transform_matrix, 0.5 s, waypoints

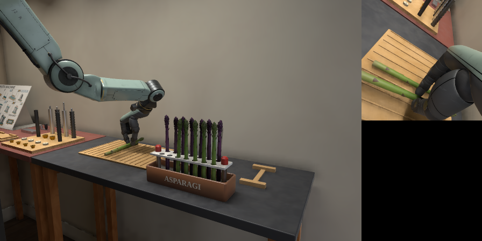R 483 -332 53, 2 3 -100, 66 75 4, 0, tips 20 42 148, 22 68 150, 8 54 78, -13 51 69. Base. Camera -639 -500 354, 98 -5 -18, -5 -100 0
matrix: -0.748 0.663 0.021 0.483 0.663 0.748 0.031 -0.332 0.005 0.037 -0.999 0.053; gripper: 0.000; thumb: 0.020 0.042 0.148; index: 0.022 0.068 0.150; middle: 0.008 0.054 0.078; ring: -0.013 0.051 0.069
base: 0.000 0.000 0.000

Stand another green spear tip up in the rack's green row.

matrix: -0.541 0.791 0.286 0.373 0.694 0.612 -0.380 -0.374 -0.475 -0.007 -0.880 0.143; thumb: 0.021 0.048 0.146; index: 0.023 0.062 0.149
